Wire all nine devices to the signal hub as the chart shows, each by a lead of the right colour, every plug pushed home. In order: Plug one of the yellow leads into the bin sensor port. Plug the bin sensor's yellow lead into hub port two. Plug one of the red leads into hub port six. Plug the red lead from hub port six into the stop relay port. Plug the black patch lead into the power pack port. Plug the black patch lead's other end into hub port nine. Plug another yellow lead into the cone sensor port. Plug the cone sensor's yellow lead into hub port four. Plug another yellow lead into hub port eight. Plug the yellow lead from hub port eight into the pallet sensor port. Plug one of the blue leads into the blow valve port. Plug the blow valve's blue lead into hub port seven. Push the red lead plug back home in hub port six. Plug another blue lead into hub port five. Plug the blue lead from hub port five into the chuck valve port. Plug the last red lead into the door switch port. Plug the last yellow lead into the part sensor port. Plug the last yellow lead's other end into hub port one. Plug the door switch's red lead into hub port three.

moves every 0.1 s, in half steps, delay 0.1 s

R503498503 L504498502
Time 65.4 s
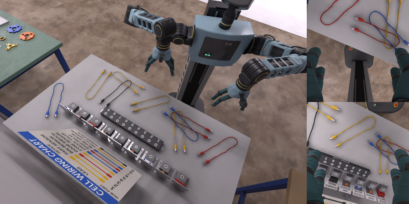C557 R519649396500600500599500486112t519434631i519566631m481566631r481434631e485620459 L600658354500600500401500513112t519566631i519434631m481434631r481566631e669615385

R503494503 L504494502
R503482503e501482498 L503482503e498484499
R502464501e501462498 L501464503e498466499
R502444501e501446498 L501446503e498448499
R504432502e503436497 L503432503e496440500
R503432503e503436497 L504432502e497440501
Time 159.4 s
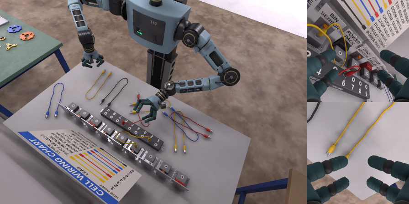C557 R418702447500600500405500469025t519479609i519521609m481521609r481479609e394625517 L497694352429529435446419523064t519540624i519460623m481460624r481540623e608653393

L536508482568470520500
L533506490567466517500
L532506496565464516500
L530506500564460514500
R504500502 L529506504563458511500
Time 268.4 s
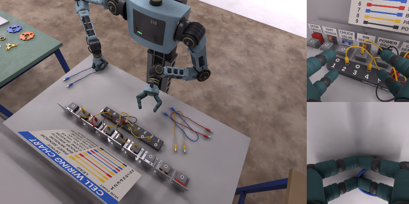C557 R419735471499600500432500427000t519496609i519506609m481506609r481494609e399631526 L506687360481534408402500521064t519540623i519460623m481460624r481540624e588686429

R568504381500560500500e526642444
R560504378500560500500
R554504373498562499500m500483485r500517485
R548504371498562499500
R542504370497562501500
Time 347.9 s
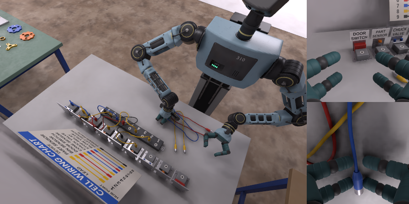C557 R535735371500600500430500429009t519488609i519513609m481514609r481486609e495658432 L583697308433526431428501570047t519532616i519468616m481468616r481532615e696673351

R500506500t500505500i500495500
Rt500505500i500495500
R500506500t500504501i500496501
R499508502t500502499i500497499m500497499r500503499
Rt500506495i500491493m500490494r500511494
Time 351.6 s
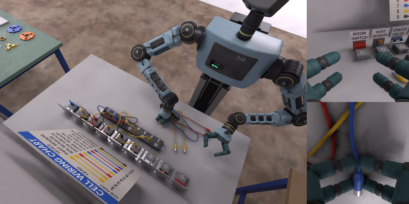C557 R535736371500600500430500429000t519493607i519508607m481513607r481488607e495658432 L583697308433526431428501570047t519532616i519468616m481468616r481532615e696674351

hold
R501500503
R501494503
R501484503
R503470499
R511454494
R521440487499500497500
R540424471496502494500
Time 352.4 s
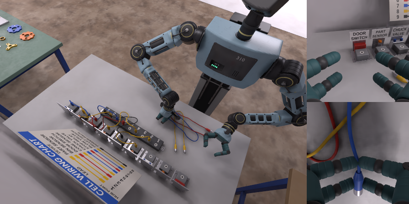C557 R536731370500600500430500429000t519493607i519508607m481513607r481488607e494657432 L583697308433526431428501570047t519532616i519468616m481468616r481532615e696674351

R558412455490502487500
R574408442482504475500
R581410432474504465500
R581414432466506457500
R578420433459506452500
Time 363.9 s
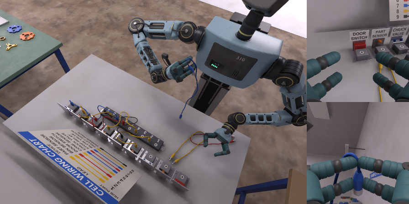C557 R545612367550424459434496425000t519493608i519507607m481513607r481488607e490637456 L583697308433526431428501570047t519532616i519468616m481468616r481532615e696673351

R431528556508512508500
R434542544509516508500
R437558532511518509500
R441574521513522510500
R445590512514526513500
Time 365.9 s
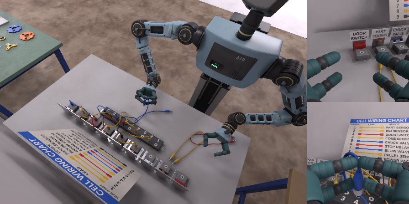C557 R500689369470479407405495532000t519493608i519508607m481513607r481488607e494640464 L583697308433526431428501570047t519532616i519468616m481468616r481532615e696673351

R432596434530542476500
R428580418521530481500
R428560409514518487500
R438538415508510492500
R452520430
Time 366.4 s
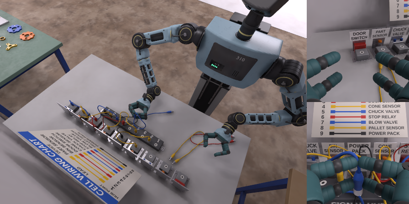C557 R486707355448498415415499552000t519493608i519507607m481513607r481488607e495653454 L583697308433526431428501570047t519532616i519468616m481468616r481532615e696674351

R467508449
R478502465
R486500477
R490498483
hold
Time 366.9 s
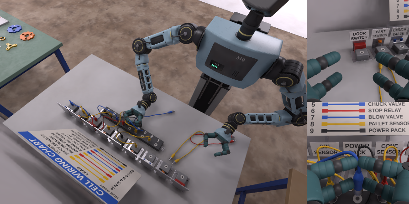C557 R479709346447500415415500553000t519493608i519507607m481513607r481488607e496658448 L583697308433526431428501570047t519532616i519468616m481468616r481532615e696674351

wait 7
R502498501
hold
hold
R502500501
R503506499499500502500
R504510500501500503500
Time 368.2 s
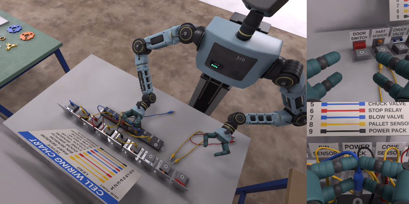C557 R479709345447500415415500553000t519493608i519507607m481513607r481488607e496658447 L583697308433526431428501570047t519532616i519468616m481468616r481532615e696674351

R504512500e500504489
R504514502
R504512502
R502512501
R502508501
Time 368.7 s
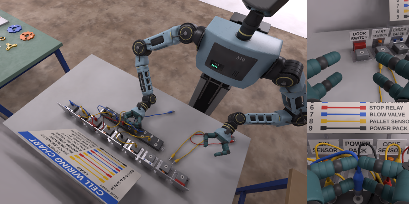C557 R479712345447500415415499553000t519493608i519507607m481513607r481488607e496659446 L583697308433526431428501570047t519532616i519468616m481468616r481532615e696674351

R502508501502500501500
R501506503
R501506503
hold
hold
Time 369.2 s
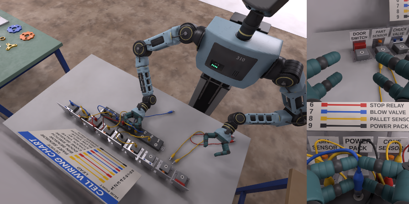C557 R479713345447501415415498553000t519493608i519507607m481513607r481488607e497660445 L583697308433526431428501570047t519532616i519468616m481468616r481532615e696674351

hold
hold
R502504501
R502508501
R504512502
R503516503
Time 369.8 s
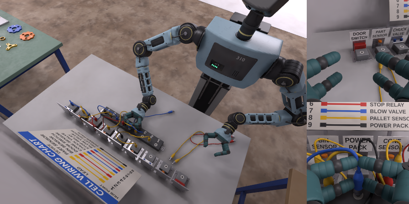C557 R479714345447500415415498553000t519493608i519507607m481513607r481488607e497661445 L583697308433526431428501570047t519532616i519468616m481468616r481532615e696674351

R503518503
R501520503
hold
hold
R502510501
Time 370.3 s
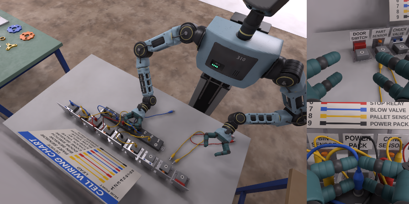C557 R480715345446500416416498554000t519493608i519507607m481513608r481488608e498662444 L584697308433526431428501570047t519532616i519468616m481468616r481532615e696674351

R502506501
R502502501
hold
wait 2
R502504501
R502508501
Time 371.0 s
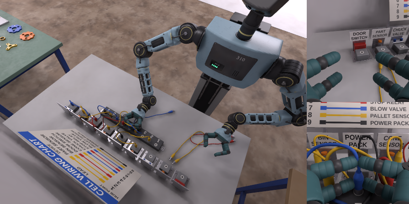C557 R480716345446501416416498554000t519493608i519507607m481513608r481488608e498662444 L583697308433526431428501570047t519532616i519468616m481468616r481532615e696674351

R502512501
R502514501
R502516501
R502518501
hold
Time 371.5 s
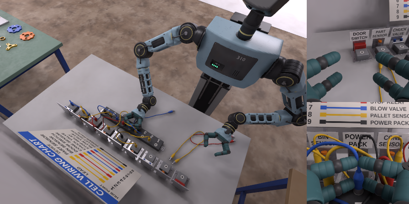C557 R480716345446500416416498554000t519493608i519507607m481513608r481488608e498662444 L584697308433526431428501570047t519532616i519468616m481468616r481532615e696674351

hold
R502514501
R502508501
R501504503
R501500503
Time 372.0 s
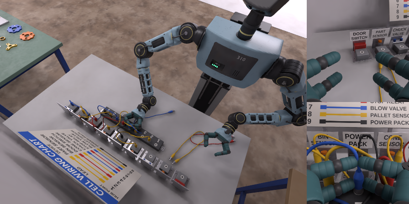C557 R480716345446501416416498554000t519493608i519507607m481513608r481489608e498662444 L584697308433526431428501570047t519532616i519468616m481468616r481532615e696674351

hold
R502500501
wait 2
R502500501t500509493i500487489r500514489 L510494498t500493494i500507494m500507494r500493494
R502498501t500503496i500493494m500490493r500508493 L518488493500504500500t500490494i500510494m500510494r500490494
Rt500495500i500504500m500499499r500499499 L527480492502520501500m500510494
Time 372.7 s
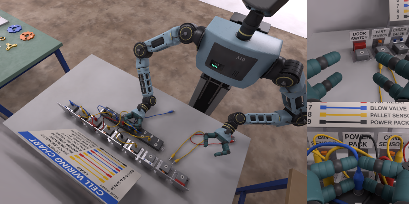C557 R479716345446501416416498553000t519493608i519507607m481513608r481488608e498662444 L584697308433526431428501570045t519531614i519469615m481469615r481531614e696673350

R504498502t500490501i500510502m500505501r500494501 L529474493503538503500t500499500i500502499m500503499r500498499
Rt500490501i500511502r500494501 L528474496505552504500t500495496i500508495m500509495r500492495
R505498504t500492501i500510502m500506501r500494501 L522478500504560502500t500497498i500505498m500504498r500496498
R504498506t500494501i500507501m500507501r500495501 L516482503503564499500t500493496i500509495m500509495r500491495
R503500508t500497500i500505500m500507500 L511488505502560496500t500500501i500499501m500498501r500501501
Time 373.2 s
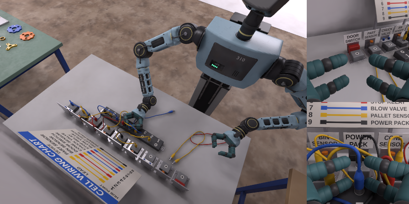C557 R480716345447501415415498553018t519482609i519517609m481517609r481482609e498662445 L588693307418526450447498585024t519520608i519480608m481481608r481519608e706657342

R503500508i500504500m500506500r500498500 L508494506502544496500
Ri500503500m500504500 Lt500503502
Ri500501500 Lm500498501
Rm500500501
Ri500499500
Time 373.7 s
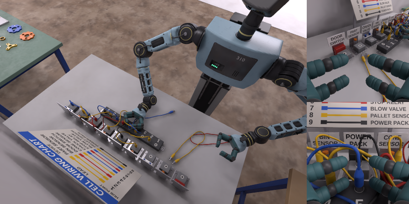C557 R480716346447501415415498553027t519479609i519522609m481524609r481479609e498662445 L589691308408528474473498596024t519521609i519480609m481479609r481520608e710649340

Rm500498500
Rm500498500
Rm500498500
Rm500498500
L501498503
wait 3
R505498513 L501498503499520497500
R512496527 L503496503499538493500
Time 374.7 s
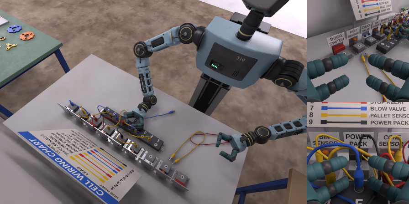C557 R480716346447501415415498553026t519479609i519521609m481521609r481479609e498662445 L589691308407528475473498596025t519521609i519480609m481479609r481520608e710649340

R528490551503498499500 L505494504498554490500
R543482568509494495500 L507494505495560487500e484502476
R542474570521484487500 L508494506494564484500
R537468557535474478500 L508494506491564481500
R527462540543466475500 L508494506488564477500
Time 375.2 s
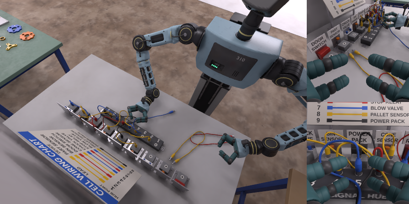C557 R487713356451509413413498549026t519479609i519521609m481521609r481479609e496656453 L590691310407535509510502599025t519521609i519480609m481479609r481520609e708650338

R521460526548460475500 L508498506485564474500
R518460519546456478500 L510500507479562472500
R518462514546450485500 L510500507476562468500
R519464510541444491500 L510500507474558465500
R518464508536442498500 L508502506470554463500
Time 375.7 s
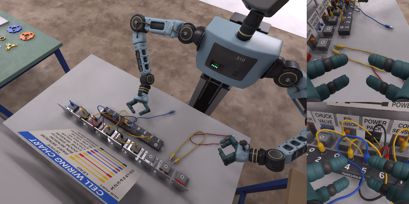C557 R491707361479542412403500523026t519479609i519521609m481521609r481479609e493634464 L592691311426554540552508585025t519521609i519480609m481479609r481520609e699653329

R515468506525450502500 L507502503472542469500
R510476507517462505500 L506502502478530475500
R505486509512472507500e508492512 L506500502482520481500e475502483
R506486507508476506500e508502512 L506502502485516485500
R508484501505476504500e508510512 L506502502484514487500e482496486
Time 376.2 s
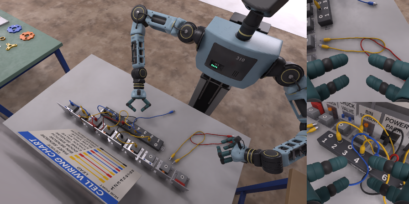C557 R494703362503556417400496494026t519479609i519521609m481521609r481479609e494625468 L593692312449573546573509568025t519521609i519480609m481479609r481520609e690654322

R511484500503476503500t500497500i500503500m500503499r500497500 L506502502484514487500
R513478501502466510500t500487508i500513508m500513508r500487508 L506502502478518480500
R515472506503452514500t500482515i500518514m500518514r500482514 L507504503467524471500
R522468509502438520500i500515513 L508506501457526462500
R528466510500432522500t500492507i500510508m500510508r500490508 L511506500449524457500
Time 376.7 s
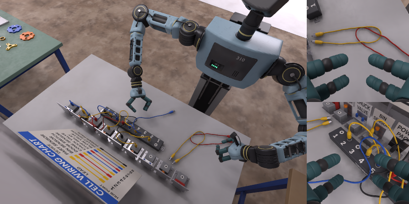C557 R496699363518559421405491471052t519465620i519534618m481534619r481467618e495626470 L595693312465585539582508557025t519521609i519480609m481479609r481520609e686654319

R536470513497428523500m500504503 L512506497445518455500
R542476513494428524500 L513506495444512457500
R546484515490426524500 L514502493452506465500
R548490514488426523500 L514498493464502472500
R548494514486428522500 L513496495477500482500
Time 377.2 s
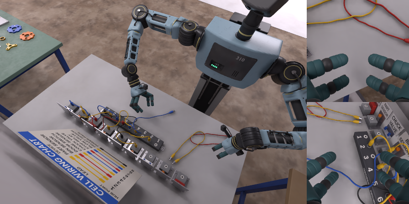C557 R504694366544562435433475431064t519460623i519540623m481540623r481460624e495626469 L597695310494600508589501546025t519521609i519480609m481479609r481520609e676653314

R548496514484428522500
R548498514483428521500
R547500513481428520500t500501498i500498497m500498497r500502497 L504498500498500499500
R547502513477430519500t500513487i500486487m500486487r500514487
R545504512475430518500
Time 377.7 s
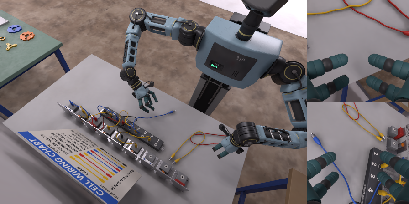C557 R514694369562564455478458412061t519461622i519539622m481539622r481461622e492627463 L599694309500600500589500546025t519521609i519480609m481479609r481520609e674652313

R542504513473430517500t500511489i500489489m500489489r500511489
R540506513473430517500t500509495i500491494m500492494r500509494e484504456
R538506512471430516500t500502499i500497499m500497499r500503499e486502457
R537508511471432516500t500501499i500500499m500500499r500500499
R535508510470432515500t500501499i500498498m500498498r500502498
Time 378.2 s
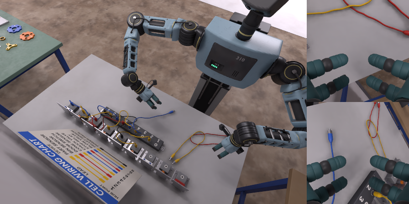C557 R522695371572565475526442423031t519477610i519524610m481524610r481476610e489629456 L599694309500600500589500546025t519521609i519480609m481479609r481520609e674652313

R534508512469432513500t500506497i500491495m500491495r500509495
R530508511467432512500t500503500i500497499m500497499r500503499
R528510510467432512500t500504499i500495498m500495498r500505498
R527510509467432512500t500499501i500502502m500502502r500498502
R527510509467434512500t500499501
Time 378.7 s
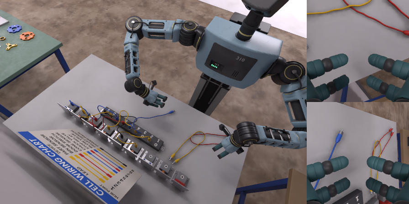C557 R528698374573569495561433458022t519481608i519519607m481519607r481481607e487630448 L599694309500600500589500546025t519521609i519480609m481479609r481520609e674652313

R524512510465434511500e495500465
R520512509465434511500i500501501
R518514508465434511500 L501500503
R517514507465434511500
R514514508463434510500
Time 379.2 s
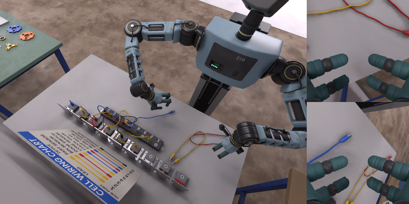C557 R532700375566575510574434507025t519480609i519521609m481521609r481479609e486631441 L599694309500600500589500546025t519521609i519480609m481479609r481520609e674652313

R512514507463432510500
R512516507465432511500
R510516507465432511500
R512516507465434511500
R510516507465434511500e500496480
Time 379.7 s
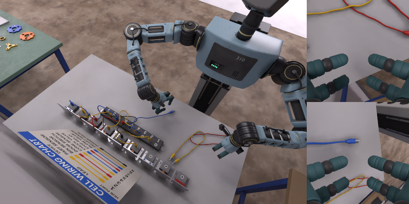C557 R534704377553583518564447556025t519480609i519521609m481521609r481479609e486632437 L599694309500600500589500546025t519521609i519480609m481479609r481520609e674652313

R512518507466434514500
R511518505465434516500
R513518505467434516500
R513520505467432516500
R515522506468432519500
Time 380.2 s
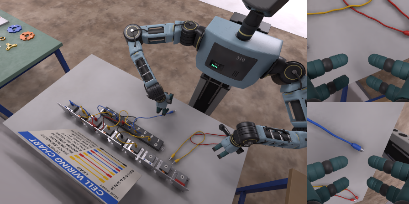C557 R535708378536592518533469589025t519480609i519521609m481521609r481479609e486632434 L599694309500600500589500546025t519521609i519480609m481479609r481520609e674652313

R514524508468432519500
R516526509469434522500
R516530509470434524500
R518536510472436525500
R517542511474438526500e505512472
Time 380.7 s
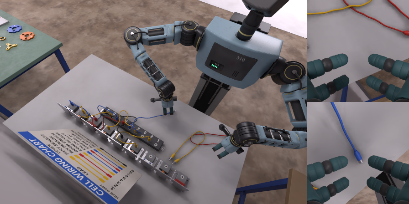C557 R537714379515598510490491599025t519480609i519521609m481521609r481479609e486633431 L599694309500600500589500546025t519521609i519480609m481479609r481520609e674652313

R515546511477450523500
R516544509484464517500
R510532507491478511500
R507518505
hold
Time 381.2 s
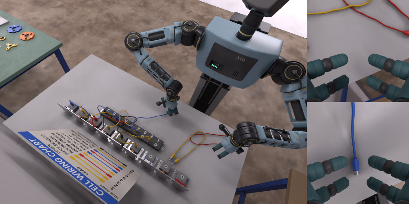C557 R540722380501600500463500593025t519480609i519521609m481521609r481479609e487636427 L599694309500600500589500546025t519521609i519480609m481479609r481520609e674652313

hold
hold
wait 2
R504514502500498500500
R506528500500496500500
R507544499500494500500
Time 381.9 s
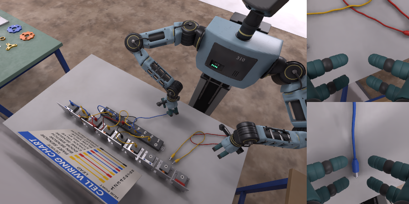C557 R540724380500600500461500592025t519480609i519521609m481521609r481479609e487637426 L599694309500600500589500546025t519521609i519480609m481479609r481520609e674652313

R508552497500492500500
R505550498
R504544500
R504530502497498501500
R502520501t500505500i500495500m500495500r500505500
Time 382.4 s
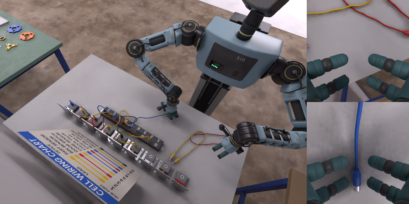C557 R541733380500600500458500591025t519480609i519521609m481521609r481479609e489642422 L599694309500600500589500546025t519521609i519480609m481479609r481520609e674652313

R502512501
Rt500505500i500495500m500495500r500505500
R501506503t500505500i500495500m500495500r500505500
Rt500505500i500495500m500495500r500505500
Rt500505500i500495500r500505500
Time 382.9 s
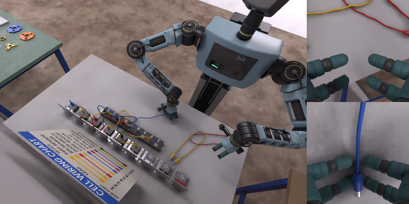C557 R541735379500600499457500590012t519486609i519515609m481515608r481485609e489643422 L599694309500600500589500546025t519521609i519480609m481479609r481520609e674652313

R499506502t500505501i500495501m500501501r500499501
R499508502t500505500i500495500
Rt500505500i500495500
R498508504t500505500i500495500
R498510504t500502499i500497498m500497499r500503499
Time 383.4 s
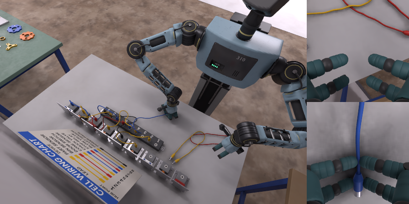C557 R541735379500600499457501590001t519492609i519509609m481515608r481486609e489643421 L599694309500600500589500546025t519521609i519480609m481479609r481520609e674652313

Rt500506495i500490493m500490494r500510494
Rt500510491i500485487m500484488r500516488
Ri500484487m500484488r500516488
hold
hold
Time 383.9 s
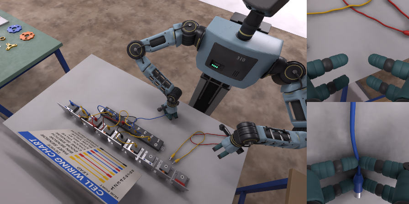C557 R541736379500600499457501590000t519493608i519508607m481513607r481488607e489643421 L599694309500600500589500546025t519521609i519480609m481479609r481520609e674652313

hold
R498502504
R497494503
R496484500
R495468496497500501500
R495448485495498502500m500485489
R492430473488498503500
R485410453479496509500
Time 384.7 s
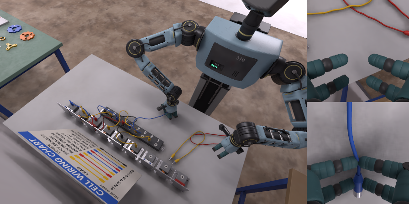C557 R540732378499600498457501590000t519493608i519508607m481513607r481488607e489641422 L599694309500600500589500546025t519521609i519480609m481479609r481520609e674652313

R478396434467494512500
R474388417457490514500
R472384408450488516500
R470384402445486516500
R470386401443486517500
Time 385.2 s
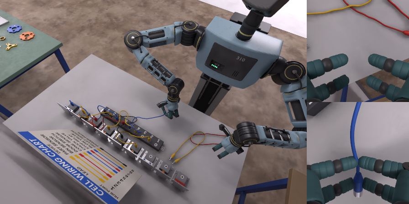C557 R536712365493597476452517586000t519493608i519508607m481513607r481488607e486633426 L599694309500600500589500546025t519521609i519480609m481479609r481520609e674652313

R470388401441484516500
R468388400439484516500
R468388402439482516500
R467386404439482516500
R467384404438484517500i500486489
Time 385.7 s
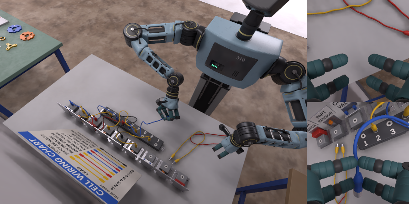C557 R529689344487579440441542568000t519493608i519507607m481513607r481488607e485628431 L599694309500600500589500546025t519521609i519480609m481479609r481520609e674652313

R466384405440486518500
R462382406441488521500e498486499
R460382405444492524500
R458382404447498528500
R454384403452506532500
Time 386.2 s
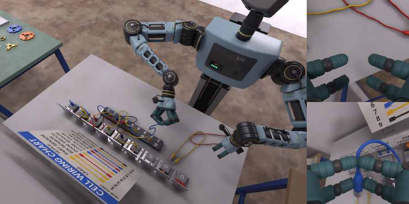C557 R522666324486548414429556543000t519493608i519507607m481513608r481488607e485625432 L599694309500600500589500546025t519521609i519480609m481479609r481520609e674653313

R450396397458516539500
R446414392463528541500
R447456395473538543500i500486488
R455502407484546543500t500510492
R471554440495552543500i500487489
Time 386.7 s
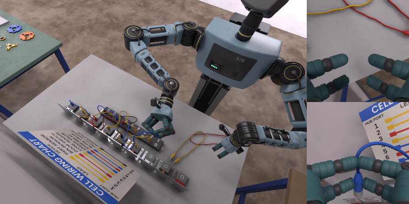C557 R511647303467518407420546538000t519494607i519506607m481513608r481488607e487625417 L599694309500600500589500546025t519521609i519480609m481479609r481520609e674653313

R488594477503556540500
R502618512510556537500
R510628533516556533500
R513636542522556529500
R514640545527556524500
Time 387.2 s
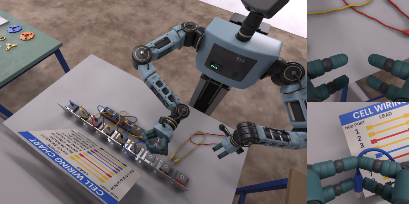C557 R506663297433507426429524566000t519495607i519506607m481513608r481488607e498635396 L599694309500600500589500546025t519521609i519480609m481479609r481520609e674653313

R513644542526550520500
R512642540526542515500
R509634530520530509500m500484488
R508620523
R505596515
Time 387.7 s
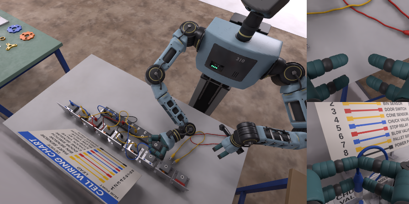C557 R507691305413507452452503588000t519495607i519506607m481513608r481488607e514651385 L599694309500600500589500546025t519521609i519480609m481479609r481520609e674653313

R504574510
R502550505
R500534504
R501518503500500500500
hold
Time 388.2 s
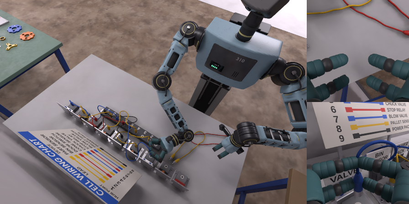C557 R508706306411507455455500589000t519495607i519506607m481513608r481488607e522659385 L599694309500600500589500546025t519521609i519480609m481479609r481520609e674653313

hold
hold
hold
hold
hold
R498498504
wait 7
R498500504
R500504504
R501510503
